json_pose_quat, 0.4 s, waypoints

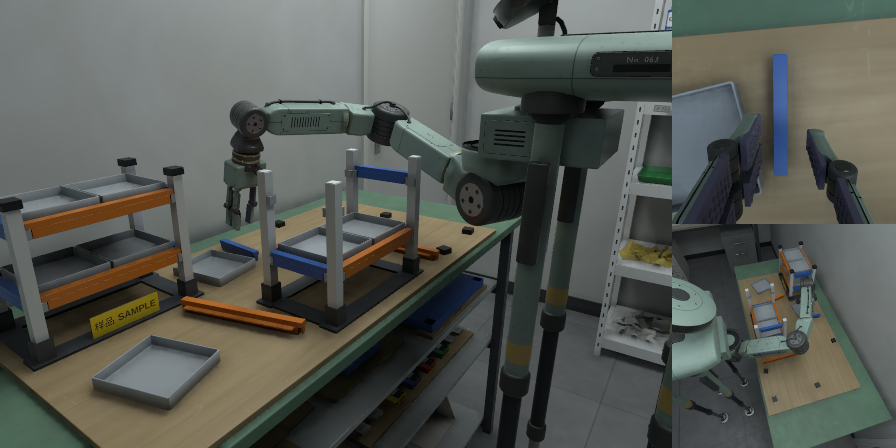R 763 198 111, 23 -2 -97, -10 -100 0, 36. Base. Camera -94 958 461, 57 -76 -31, -80 -60 -1
{"arm": {"position": [0.763, 0.198, 0.111], "rotation": [0.006, 0.992, -0.049, 0.115], "gripper": 0.036}, "base": [0.000, 0.000, 0.000]}

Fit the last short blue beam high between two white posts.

{"arm": {"position": [0.784, 0.201, 0.075], "rotation": [0.006, 0.990, -0.051, 0.129]}}
